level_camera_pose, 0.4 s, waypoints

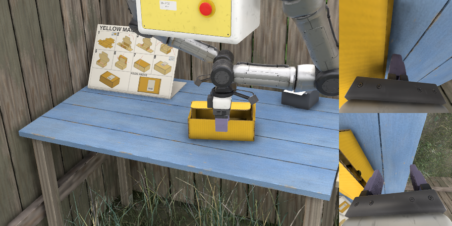R 139 733 1420, 0 100 0, -18 0 -98, 66. L 174 805 1723, 0 100 0, 18 0 98, 0. Base. Camera 871, -2 44 90, 100 5 0
R535683605500600500482500402066 L544701681500600500518500598000 B500500500

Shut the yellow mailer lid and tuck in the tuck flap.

R535681606499600495482495402066 L543701680
